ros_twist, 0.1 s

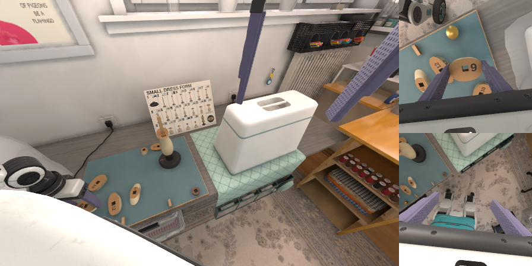R 370 -36 516, 0 0 -100, 0 -100 0, 128. L 153 494 74, 1 0 -100, -44 90 0, 76. Base. Camera 146 28 632, 67 25 -70, 35 -94 0

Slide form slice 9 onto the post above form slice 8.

right_twist: {linear: {x: 0.000, y: 0.000, z: 0.000}, angular: {x: 0.00, y: 0.00, z: 0.00}}
right_gripper: {position: 0.128}
left_twist: {linear: {x: 0.188, y: -0.083, z: 0.201}, angular: {x: 0.01, y: 0.00, z: 1.28}}
left_gripper: {position: 0.072}
cmd_vel: {linear: {x: 0.000, y: 0.000}, angular: {z: 0.00}}
